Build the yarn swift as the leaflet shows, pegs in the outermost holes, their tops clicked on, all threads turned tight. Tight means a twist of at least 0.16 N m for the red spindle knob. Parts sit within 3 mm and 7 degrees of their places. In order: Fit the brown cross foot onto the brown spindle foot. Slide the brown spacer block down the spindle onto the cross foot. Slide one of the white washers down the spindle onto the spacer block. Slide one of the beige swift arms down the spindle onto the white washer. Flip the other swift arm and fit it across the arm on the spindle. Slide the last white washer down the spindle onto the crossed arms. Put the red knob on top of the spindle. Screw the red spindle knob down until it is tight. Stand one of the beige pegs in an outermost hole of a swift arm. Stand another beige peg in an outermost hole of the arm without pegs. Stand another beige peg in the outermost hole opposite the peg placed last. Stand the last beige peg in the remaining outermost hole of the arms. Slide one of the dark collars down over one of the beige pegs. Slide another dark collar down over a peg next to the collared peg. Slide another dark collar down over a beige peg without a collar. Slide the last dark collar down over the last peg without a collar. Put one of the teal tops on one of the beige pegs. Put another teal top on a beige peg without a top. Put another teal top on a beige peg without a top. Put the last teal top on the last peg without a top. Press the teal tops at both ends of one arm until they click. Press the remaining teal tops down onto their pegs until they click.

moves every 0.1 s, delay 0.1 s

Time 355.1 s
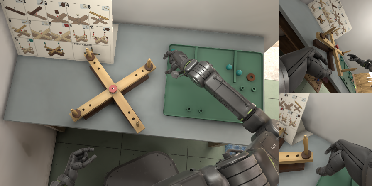C575 R534755346453588497494500600031t513509605i512569606m506536562r492533555l482532550e603704268 L461756261591499540536459416008t512475605i513446606m506463562r492467555l482467550e432708161

R575507493500519499500
R575508493500519499500
R575508493500519499500
R576508493500519499500
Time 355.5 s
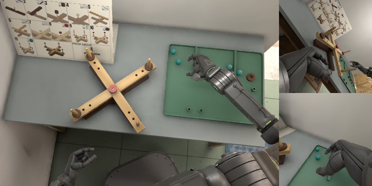C575 R557757344453588507514500599031t513509605i512569606m506536562r492533555l482532550e612699258 L461756261591499540536459416008t512475605i513446606m506463562r492467555l482467550e432708161

R576508493500520499500
R576508493500520499500
R576508493500520500500
R576509493500520500500
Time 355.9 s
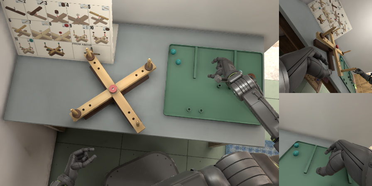C575 R580759343456588516534500594031t513509605i512569606m506536562r492533555l482532550e617695249 L461756261591499540536459416008t512475605i513446606m506463562r492467555l482467550e432708161

R576509494500519499500
R576509494500519499500
R575510494500519499500
R573511493500519499500
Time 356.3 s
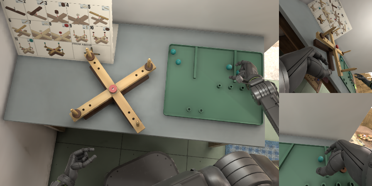C575 R603762341459588524551500586031t513509605i512569606m506536562r492533555l482532550e619693243 L461756261591499540536459416008t512475605i513446606m506463562r492467555l482467550e432708161

R561514494500516499500
R545517495500513499500
R527515497
hold
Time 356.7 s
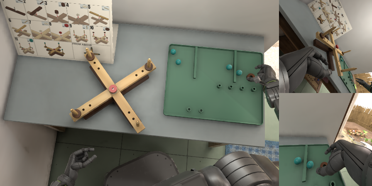C575 R621766340464588530565500576031t513509605i512569606m506536562r492533555l482532550e619692243 L461756261591499540536459416008t512475605i513446606m506463562r492467555l482467550e432708161

hold
hold
hold
hold
